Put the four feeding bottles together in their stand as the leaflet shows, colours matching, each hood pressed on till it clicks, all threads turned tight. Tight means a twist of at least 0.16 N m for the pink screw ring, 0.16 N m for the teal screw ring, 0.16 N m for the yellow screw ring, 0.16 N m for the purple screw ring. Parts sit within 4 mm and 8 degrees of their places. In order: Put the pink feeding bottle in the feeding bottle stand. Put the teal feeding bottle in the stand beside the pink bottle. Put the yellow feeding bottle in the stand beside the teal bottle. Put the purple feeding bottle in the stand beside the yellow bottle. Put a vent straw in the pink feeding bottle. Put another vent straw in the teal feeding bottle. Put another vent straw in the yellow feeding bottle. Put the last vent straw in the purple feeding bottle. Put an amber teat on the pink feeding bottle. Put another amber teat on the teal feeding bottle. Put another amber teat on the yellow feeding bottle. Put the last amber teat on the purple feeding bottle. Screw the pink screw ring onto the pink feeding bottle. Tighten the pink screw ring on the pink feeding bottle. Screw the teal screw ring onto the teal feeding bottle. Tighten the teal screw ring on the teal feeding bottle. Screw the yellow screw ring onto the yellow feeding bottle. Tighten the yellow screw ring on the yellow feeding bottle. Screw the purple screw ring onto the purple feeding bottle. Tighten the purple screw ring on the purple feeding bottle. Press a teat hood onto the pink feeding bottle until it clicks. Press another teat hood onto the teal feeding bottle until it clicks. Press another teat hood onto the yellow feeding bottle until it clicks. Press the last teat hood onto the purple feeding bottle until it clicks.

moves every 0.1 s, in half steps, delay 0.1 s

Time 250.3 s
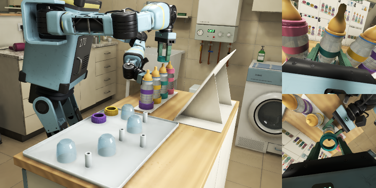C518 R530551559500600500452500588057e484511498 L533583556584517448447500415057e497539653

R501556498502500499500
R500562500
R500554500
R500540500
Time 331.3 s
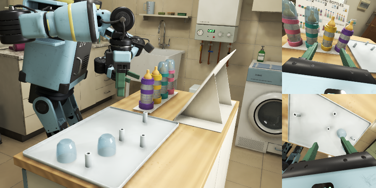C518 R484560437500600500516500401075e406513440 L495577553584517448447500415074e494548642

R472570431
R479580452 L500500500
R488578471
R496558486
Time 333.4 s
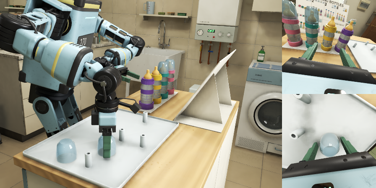C518 R479598423500600500515500401059e408518440 L495577553584517448447500415074e494548642

R500500500500500500460
R500500500500500500490
R500500500500500500490
R500500500500500500490
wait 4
R500482500
R501458502
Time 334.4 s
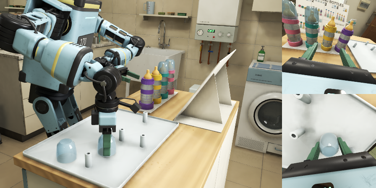C518 R479598423500600500515500401057e408517440 L495577553584517448447500415074e494548642

R505428510
R509406519
R515402536
R519408549
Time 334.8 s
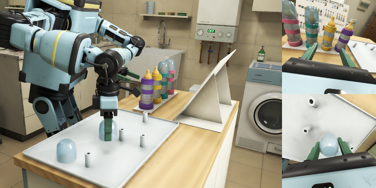C518 R480581426501600500515500401057e405514440 L495577553584517448447500415074e494548642

R526420566
R531434580
R532450591e534494499
R534460596
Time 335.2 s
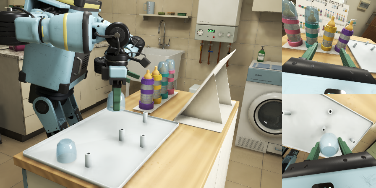C518 R485565441500600499515499401057e409513440 L495577553584517448447500415074e493548642

R537468601
R536480604502500501500
R537480602
R537478602
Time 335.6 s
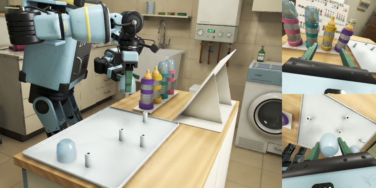C518 R493559463500600500515500401057e421513442 L495577553584517448447500415074e493548642

R537480602
R537480602e574492524
R537482602e577488529
R536480604
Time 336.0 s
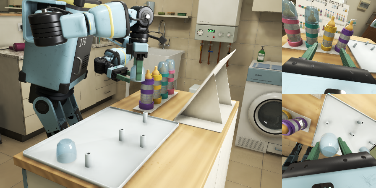C518 R501554485500600500515500401057e438512447 L495577553584517448447500415074e493548642

R536482604
R537478602
R535482602
R535484602e574486559
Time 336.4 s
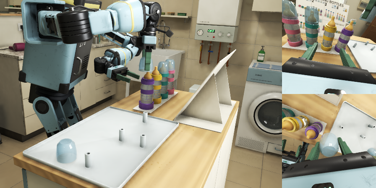C518 R509550507499600499515500401057e456511457 L495577553584517448447500415074e493548642

R537486602
R537490602501500498500
R532500597
R528508583
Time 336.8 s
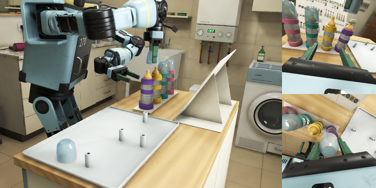C518 R516547529500600499515499401057e471509472 L495577553584517448447500415074e493548642

R519518556
R509522528
R504514507
hold
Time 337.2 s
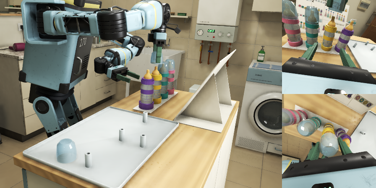C518 R520551540500600500515500401057e475510478 L495577554584517448447500415074e493548642

R500500500
hold
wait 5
R500524500500500508500
R500548500498500514500e509516513
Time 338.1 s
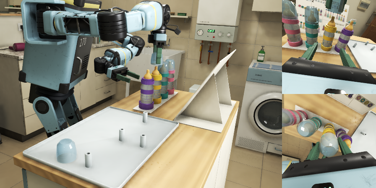C518 R520553540498600500515500401057e476511479 L495577553584517448447500415074e493548642

R502556501497500516500
R504544499497500512500
R500530500498500508500
R498516499
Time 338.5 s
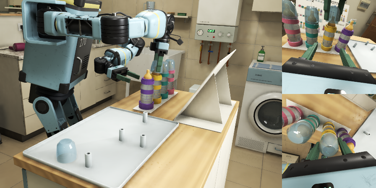C518 R520562540489599498515500401057e477515482 L495577553584517448447500415074e493548642

R496506499501500498500
R492506498501500496500
R494506498501500490500
R496508501502500486500
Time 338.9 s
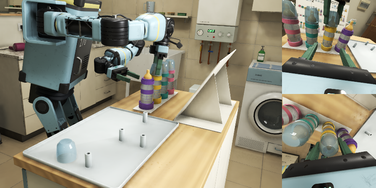C518 R519564539491600498515500401057e476516480 L495577553584517448447500415074e493548642

R499510502502500486500
R500516500503500490500
R500528500
R500536500500500500500
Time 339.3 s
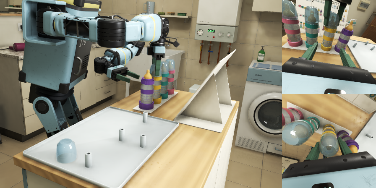C518 R520565540501600500515500401057e474517477 L495577553584517448447500415074e493548642

R500538500
R498534499
R497522497
R497510497
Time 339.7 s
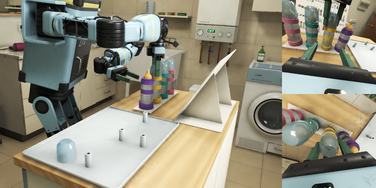C518 R520565540502600500515500401057e474517477 L495577554584517448447500415074e493548642

R498500499
R498492499
R498490499
hold
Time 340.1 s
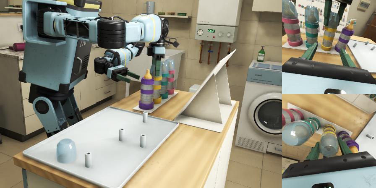C518 R520564539501600500515500401057e475517477 L495577553584517448447500415074e494548642

hold
hold
hold
R498504499
R498508499
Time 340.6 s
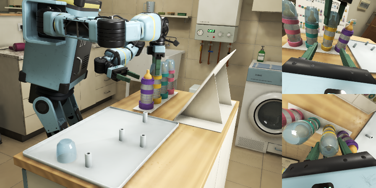C518 R520564539501600500515499401057e474517477 L495577553584517448447500415074e493548642

R498508499
R498504499499500502515
hold
hold
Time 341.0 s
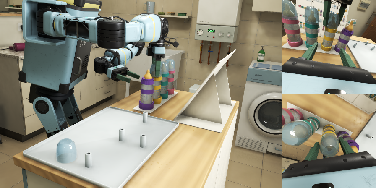C518 R519565539500600499515499401072e474517477 L495577553584517448447500415074e493548642

hold
R502498501
R502482501e500484500
R500462500
R499440498
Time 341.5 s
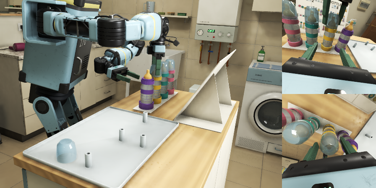C518 R520561539500600499515499401072e475514478 L495577553584517448447500415074e493548642

R495430490
R482442463500498500500
R467462436500496500503
R458486417502494501500
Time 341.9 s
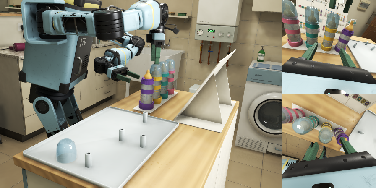C518 R515549532500600499517499401075e470510472 L495577554584517448447500415074e493548642

R452502409502492501500
R450516408499494502500e425504428
R450520408499494502500
R452522409500494500500
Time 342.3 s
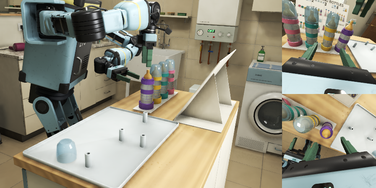C518 R505551512500600500522500402075e454511456 L495577553584517448447500415074e493548642

R452524409500494500500
R450526408499494502500
R450526408499494502500
R450524408498494501500
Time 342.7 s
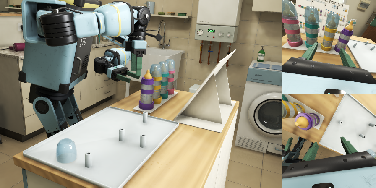C518 R494557492500600500526500404075e434513445 L495577553584517448447500415074e493548642

R452524409498494499500
R452524409500494500500
R450526408499492502500
R452524409499492502500
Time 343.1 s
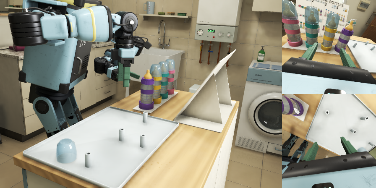C518 R483562473500600500531500405075e414513441 L495577553584517448447500415074e493548642

R452524409500494500500
R450524408500494500500
R450524408500494500500
R450526408500494500500
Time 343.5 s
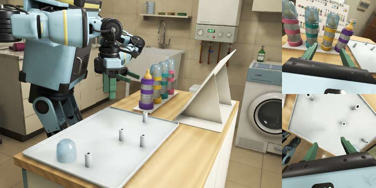C518 R473567453500600501536500407075e397511441 L495577553584517448447500415074e493548642

R451526411498494501500e446498507
R451526411498494501500
R451524411500494500500
R449526410500494500500
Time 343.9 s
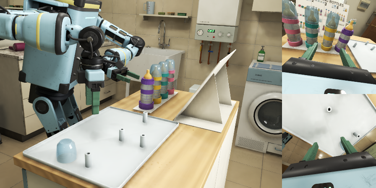C518 R462573433500600500540500408075e386510442 L495577553584517448447500415074e494548642

R451530411500494500500
R455530418499494502500
R460530430498496501500e491504502
R474526453498496499500
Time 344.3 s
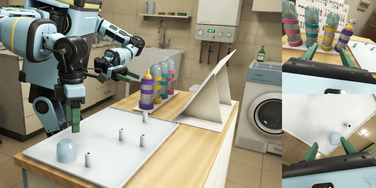C518 R453580416500600500544501410075e383510443 L495577553584517448447500415074e493548642

R487520473
R495514490
hold
hold
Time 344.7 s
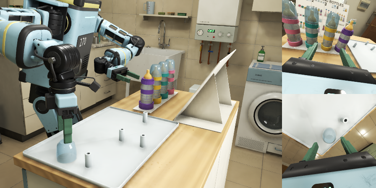C518 R451583412500600500545500411075e383510443 L495577553584517448447500415074e493548642

hold
hold
R500518500
R502538501
R502556499
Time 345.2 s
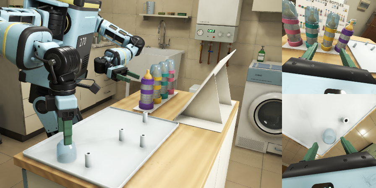C518 R451587412500600500545500411075e384510443 L495577553584517448447500415074e493548642

R502564499
R500554500
R500536500
R500518500
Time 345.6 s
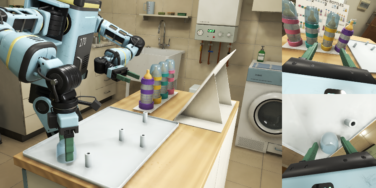C518 R451598412500600500545500410075e388511442 L495577553584517448447500415074e493548642

hold
hold
R500500500500500500460
R500500500500500500460
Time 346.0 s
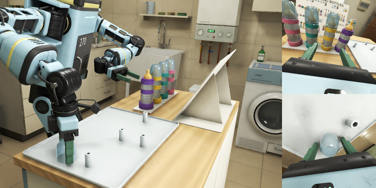C518 R452599412500600500545500410067e388511442 L495577553584517448447500415074e493548642

R500500500500500500460
R500500500500500500490
R500500500500500500490
R500500500500500500490
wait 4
R501486502
R507472510
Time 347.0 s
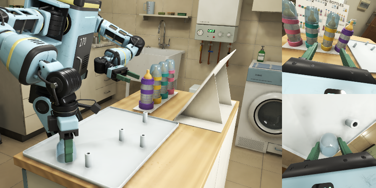C518 R452598412500600500545500411057e388511442 L495577553584517448447500415074e493548642

R521460533500504500500
R534454560500506500500
R543452579500506500500
R547454587500506500500e509504498
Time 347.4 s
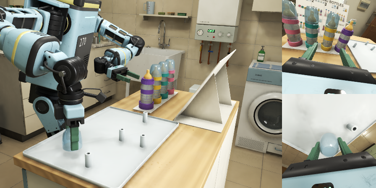C518 R457589421500600500542499409057e387510442 L495577553584517448447500415074e493548642

R549456589502508501500e520512495
R551458590502508501500
R551456590500508500500
R550462592500508500500
